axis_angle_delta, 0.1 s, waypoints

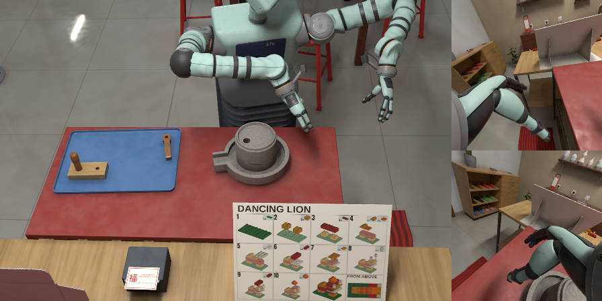R 543 80 183, 1 45 -89, 100 -4 -1, 64, tips 13 0 105, 18 77 106, 4 77 105. L 527 305 174, 13 -50 -86, -97 -25 0, 81, tips 13 11 103, 18 -88 105, 3 -90 105. Base. Camera 1769 -293 1383, -69 6 -72, 14 99 -6

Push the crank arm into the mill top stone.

right position: -2.2 -6.9 -0.3; rotation: -0.40 0.05 -0.92 9.3; gripper: 4.6; thumb: 0.0 0.7 0.0; index: 0.0 -0.6 0.0; middle: 0.0 -0.8 0.0
left position: 0.0 0.0 0.0; rotation: 0.16 -0.23 -0.96 0.6; thumb: 0.0 0.0 0.0; index: 0.0 0.0 0.0; middle: 0.0 0.0 0.0
base: 0.0 0.0 0.0
